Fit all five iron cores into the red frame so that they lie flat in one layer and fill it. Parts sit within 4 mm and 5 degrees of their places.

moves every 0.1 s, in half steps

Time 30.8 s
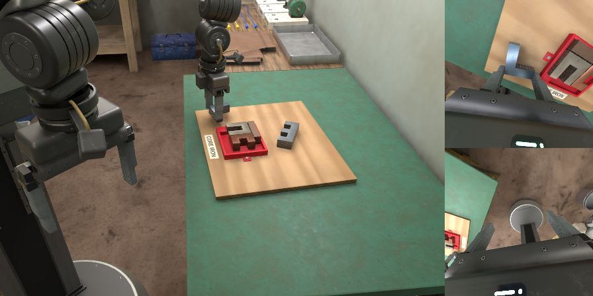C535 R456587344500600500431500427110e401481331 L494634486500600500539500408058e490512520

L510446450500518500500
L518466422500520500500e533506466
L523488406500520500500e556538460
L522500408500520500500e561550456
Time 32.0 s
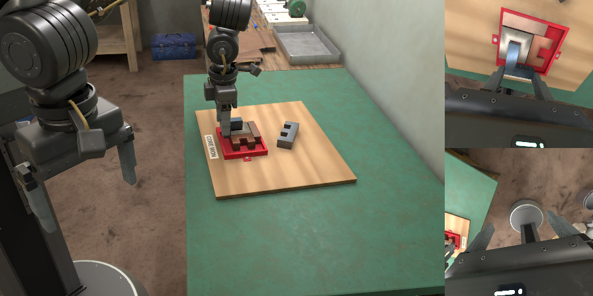C535 R456586344500600500431500427110e401481331 L500631460500600500517500402058e506521505

hold
hold
L500500500
L500504500
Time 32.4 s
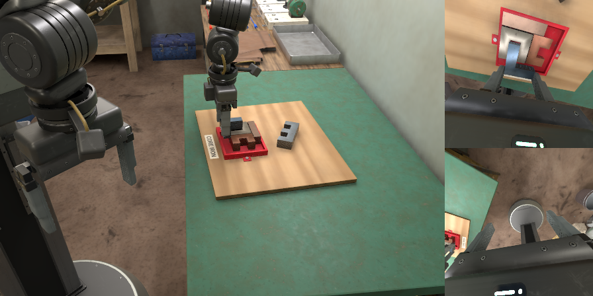C535 R456586344500600500431500427110e401481331 L500631459500600500517500402058e506521505

L498508499
L498510499
L500514500
L500518500
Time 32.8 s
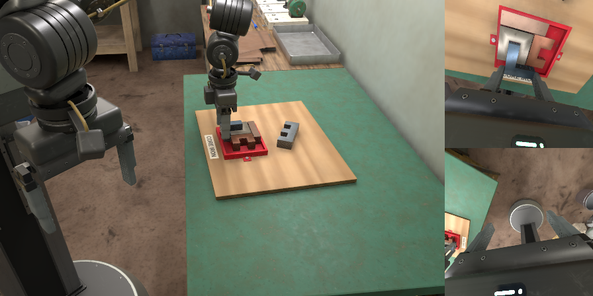C535 R456586344500600500431500427110e401481331 L500634459500600500517500401058e507523505

L500520500
L500520500
L500514500
L498508499
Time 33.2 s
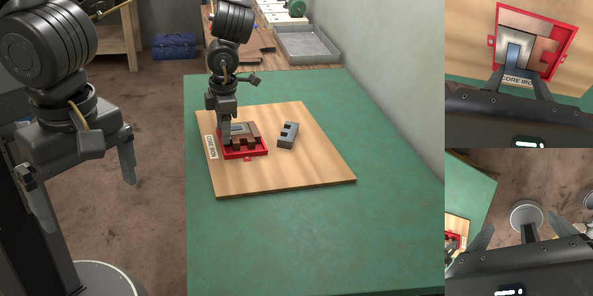C535 R456586344500600500431500427110e401481331 L500638459500600500517500402058e508526504

L498504499
hold
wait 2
L500500500500500500510
L500500500500500500506
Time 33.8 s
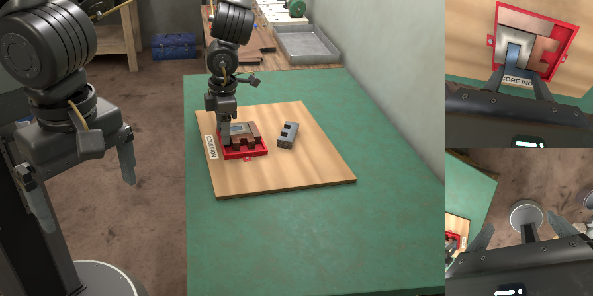C535 R456586344500600500431500427110e401481331 L500638459500600500517500401058e508526504

hold
hold
L500494500
L500482500
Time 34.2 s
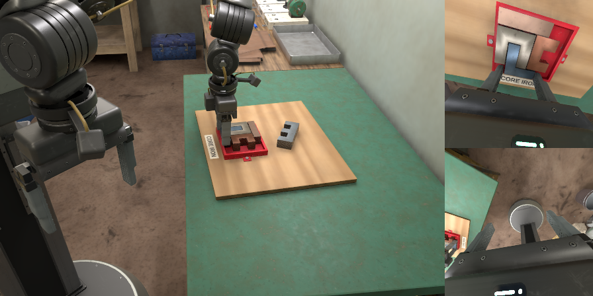C535 R456587344500600500431500427110e401481331 L500637459500600500517500402064e508526504

L507470500500504500500
L518460502500508500500
L543464503500516500500
L572476505500524500500
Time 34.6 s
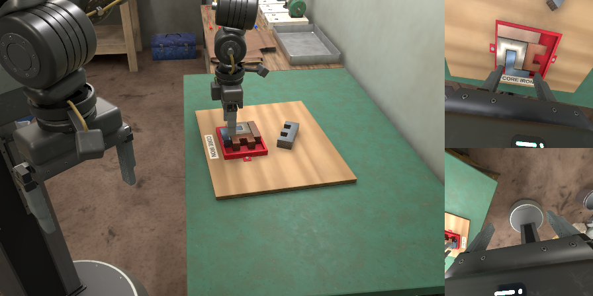C535 R456586344500600500431500427110e401481331 L506630460500600500510500400064e505521506

L593488509500532500540
L601496509500536500540
L601500509501536498540
L598500509501536498531
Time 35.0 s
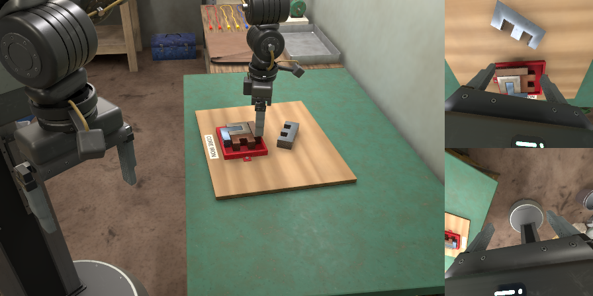C535 R456586344500600500431500427110e401481331 L526630462500600500485500401101e506520505

L595500507501534498500
L590506507501532498500
L570514506501524498500
L545522504500514500500
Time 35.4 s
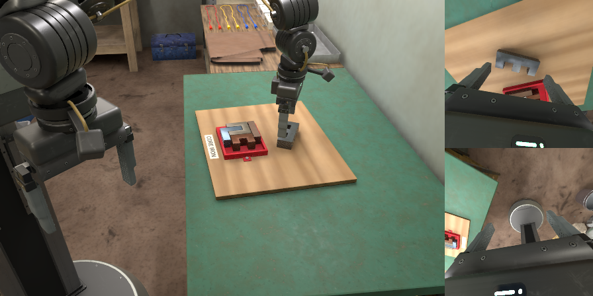C535 R456587344500600500431500427110e401481331 L542632463500600501466500406110e510520497

L522518502498506499500
L506510501
hold
hold
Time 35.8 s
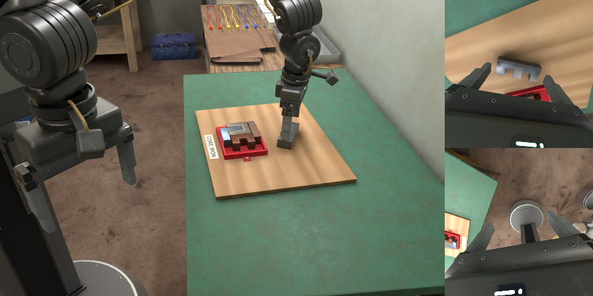C535 R456586344500600500431500427110e401481331 L544633463500600500465500406110e511521496

hold
L500510500
L499520502
L497524501
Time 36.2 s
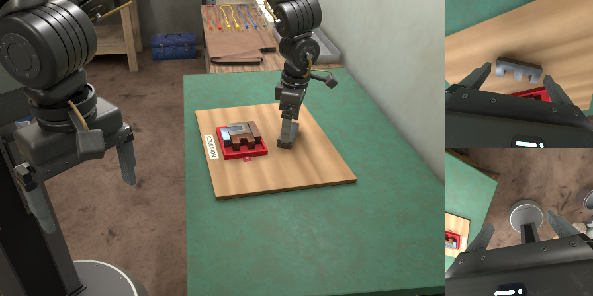C535 R456586344500600500431500427110e401481331 L544636463500600500465500406110e512522495

L498522499
L500514500
L500506500500500500460
L500502500500500500460
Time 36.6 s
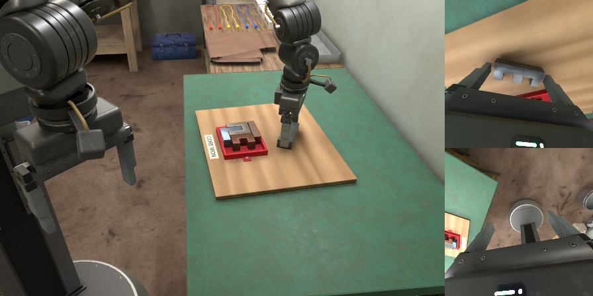C535 R456586344500600500431500427110e401481331 L544639463500600500465500406108e513524494

L500502500500500500460
L500502500500500500460
L500502500500500500490
L500502500500500500490
L500502500500500500490
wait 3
L500486500500502500500
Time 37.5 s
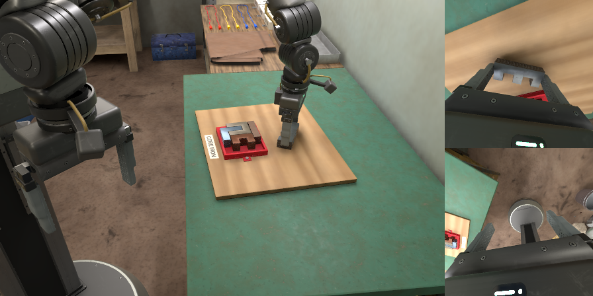C535 R456586344500600500431500427110e401481331 L544639463500600500465500406097e513524494

L498472499500506500500
L498454499500516500500
L492446497501528498500
L480448490501536498500
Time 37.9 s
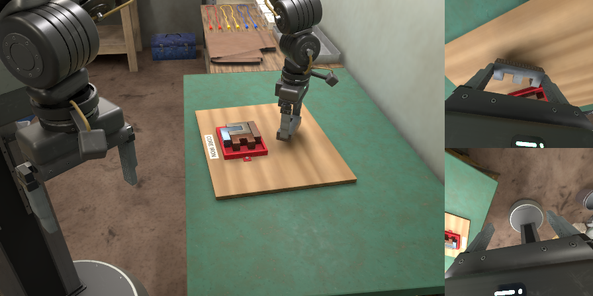C535 R456587344500600500431500427110e401481331 L543632463500600500455500411097e511520496

L472460485500536500500
L464474482500536500500
L459486479500538500500
L456492480500538500500
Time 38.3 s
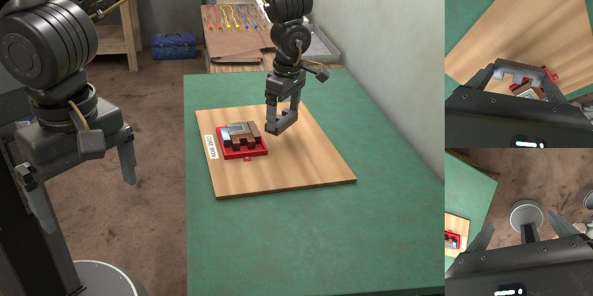C535 R456587344500600500431500427110e401481331 L537627460501600500433501426097e509514496

L457494478500536500500
L456494477500536500500
L454494479499536502500
L456496480499536502500
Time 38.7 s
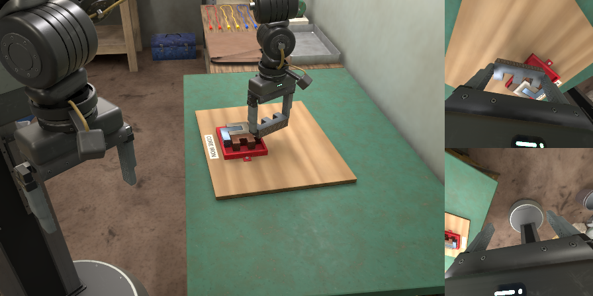C535 R456587344500600500431500427110e401481331 L528626456500600500416501445097e508512495

L456496480500538500500
L456498480500538500500
L454498479500536500500
L454504479500534500500
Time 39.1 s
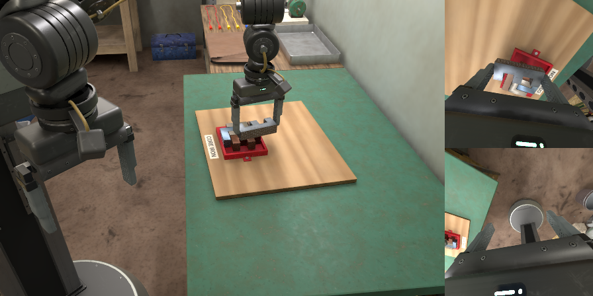C535 R456586344500600500431500427110e401481331 L519627452500600500405500469097e509511492

L457510478500530500500
L469516485499518502500
L485516493499508502500
L496510500
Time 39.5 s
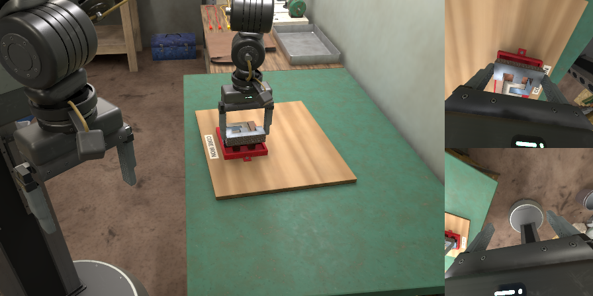C535 R456587344500600500431500427110e401481331 L513630448500600500401500483097e511513488

hold
hold
hold
hold
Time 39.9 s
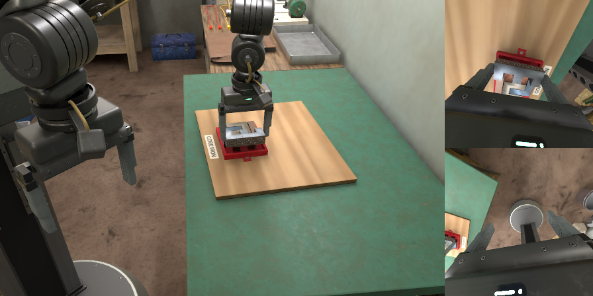C535 R456586344500600500431500427110e401481331 L513631449500600500401500483097e512513488

hold
L500498500
L500500500
L498504499
L498508499
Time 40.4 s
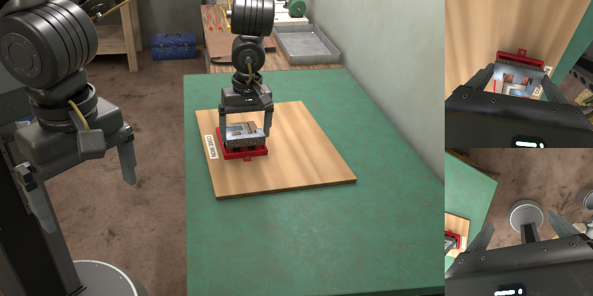C535 R456586344500600500431500427110e401481331 L513632449500600500401500483097e512514488

L498512499
L500516500
L498518499
L498516499
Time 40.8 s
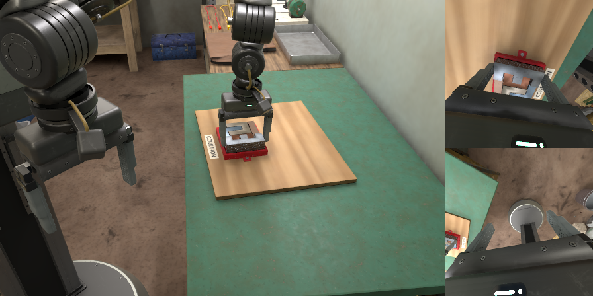C535 R456587344500600500431500427110e401481331 L513636449500600500401500483097e514517487

L500512500
L500506500
L498502499
L498498499
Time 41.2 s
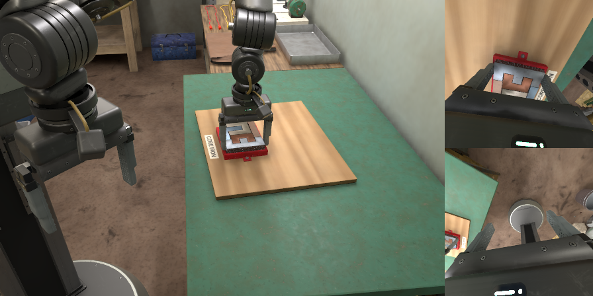C535 R456586344500600500431500427110e401481331 L513638449500600500401500483097e514518486

hold
hold
L498500499500500500510
L498500499500500500506
hold
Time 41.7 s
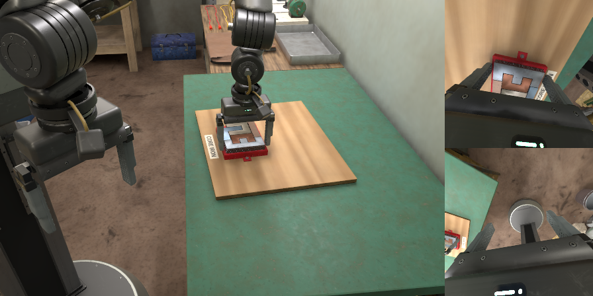C535 R456586344500600500431500427110e401481331 L513638449500600500401500483107e515518486

L500500500
hold
hold
L500494500
L500482500
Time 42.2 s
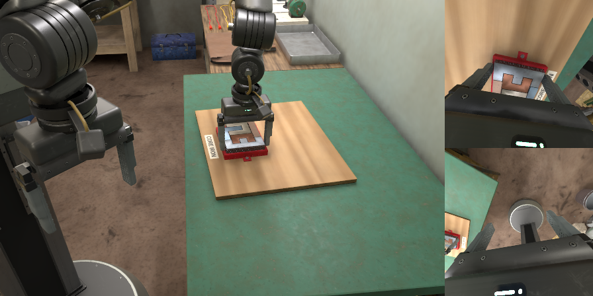C535 R456587344500600500431500427110e401481331 L513638449500600500401500483103e514518486

L497466501
L496450500
L488434497
L475418494
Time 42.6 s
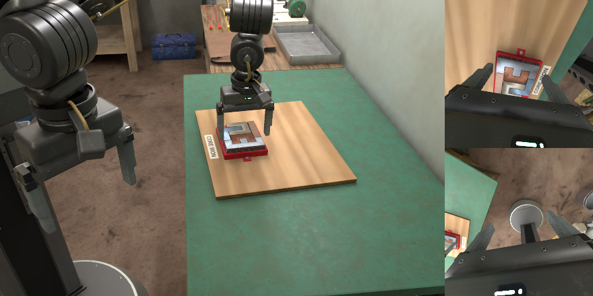C535 R456587344500600500431500427110e401481331 L512628448500600500401500483103e511512489

L460416492
L450424490
L453444492
L464462494
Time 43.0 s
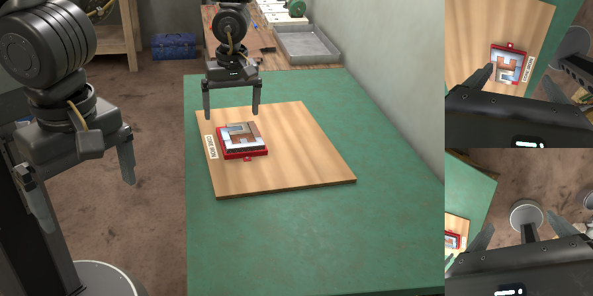C535 R456586344500600500431500427110e401481331 L504613447500600500401500483103e504500490

L479478496
L489490498
hold
hold
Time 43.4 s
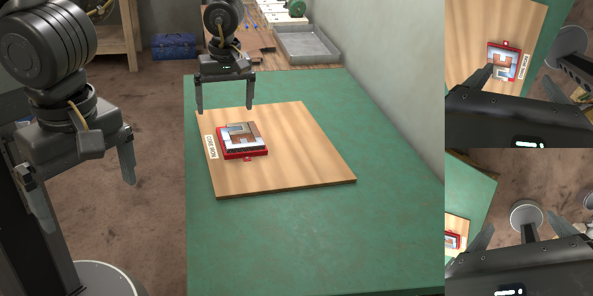C535 R456587344500600500431500427110e401481331 L501610446500600500401500483103e502497490

hold
hold
hold
hold
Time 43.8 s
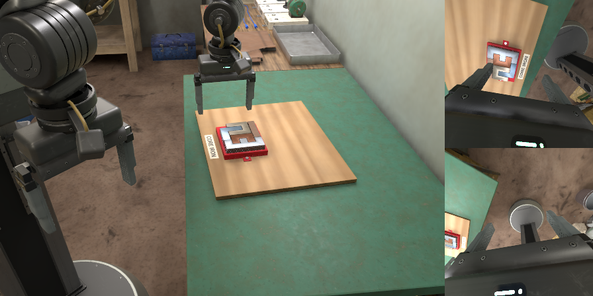C535 R456586344500600500431500427110e401481331 L501610446500600500401500483103e502497490

hold
hold
hold
hold
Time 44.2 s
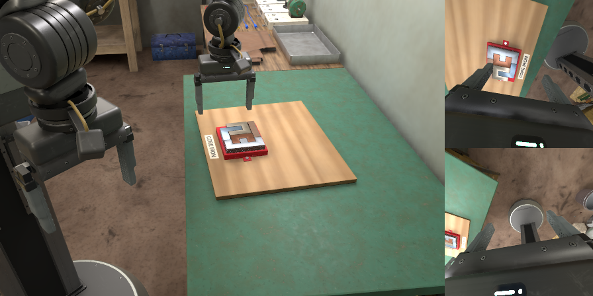C535 R456586344500600500431500427110e401481331 L501610446500600500401500483103e502497490

done
